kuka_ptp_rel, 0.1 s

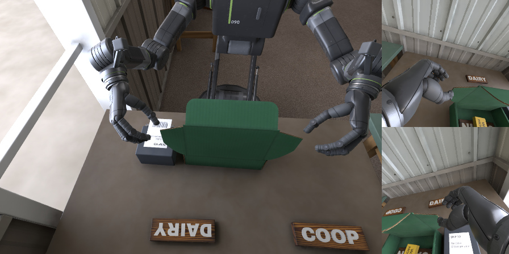R joints 77 22 -8 63 53 -77 36, 735 -233 215, 18 77 -61, 97 -23 1, 34, tips 15 22 124, 21 71 126, 4 71 125, -13 73 121, -27 75 110. L joints 73 29 -26 84 50 -71 67, 704 173 214, 30 -73 -62, -93 -38 0, 36, tips 15 -21 124, 21 -72 125, 4 -72 125, -13 -73 121, -28 -74 109. Torso joints 178. Base. Camera 1001 -58 649, -55 -14 -83, -17 98 -5

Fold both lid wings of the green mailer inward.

R: PTP_REL {A1 -0.77, A2 -0.32, A3 -0.13, A4 1.04, A5 -0.35, A6 0.21, A7 0.65}
R: GRIP(25.5)
R: SET_thumb({thumb_x 1.1, thumb_y 8.4, thumb_z -2.0})
R: SET_index({index_x 0.0, index_y -3.6, index_z -0.9})
R: SET_middle({middle_x 0.0, middle_y -1.4, middle_z -0.9})
R: SET_ring({ring_x 0.0, ring_y -1.3, ring_z 0.0})
R: SET_little({little_x 0.0, little_y -2.2, little_z 0.0})
L: PTP_REL {A1 -0.39, A2 -0.43, A3 -0.27, A4 0.40, A5 -0.69, A6 0.19, A7 0.58}
L: GRIP(25.1)
L: SET_thumb({thumb_x 0.0, thumb_y 8.2, thumb_z 0.0})
L: SET_index({index_x 0.0, index_y -8.6, index_z 0.0})
L: SET_middle({middle_x 0.0, middle_y -8.5, middle_z 0.1})
L: SET_ring({ring_x 0.0, ring_y -2.0, ring_z 0.0})
L: SET_little({little_x 0.0, little_y -4.3, little_z 0.0})
